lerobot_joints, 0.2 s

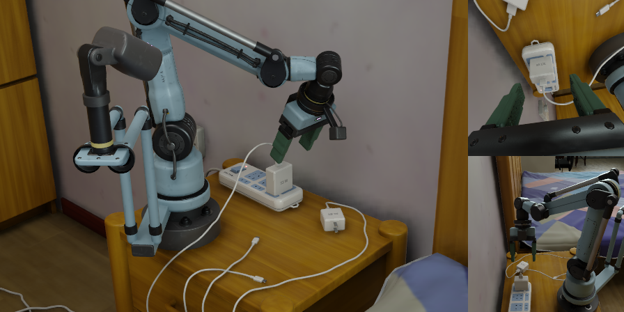R joints -3 -7 118 20 108 -132, 220 79 628, -33 30 -89, -67 -74 0, 72. Camera 290 -1325 1284, -12 89 -43, 99 11 -4
{"j1.pos": -2.8, "j2.pos": -6.6, "j3.pos": 118.4, "j4.pos": 19.7, "j5.pos": 108.5, "j6.pos": -132.0, "grip.pos": 76}

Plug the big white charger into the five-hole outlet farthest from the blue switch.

{"j1.pos": 0.7, "j2.pos": -17.7, "j3.pos": 106.7, "j4.pos": 14.0, "j5.pos": 104.8, "j6.pos": -135.8, "grip.pos": 76}
